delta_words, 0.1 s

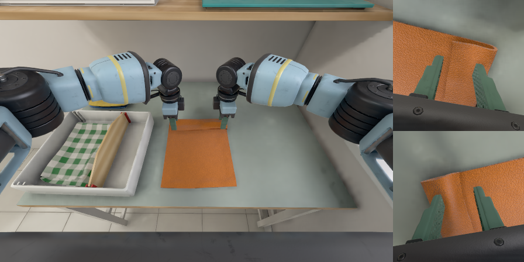R 105 451 400, 0 100 -5, 2 -5 -100, 40. L -88 451 394, 0 100 -4, -1 4 100, 40. Base. Head 0 52. Camera 1277, 0 79 61, 100 0 0

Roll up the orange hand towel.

R left 1 up 1 away 19 tipnear 3 L up 1 away 20 tipnear 4 B500500500
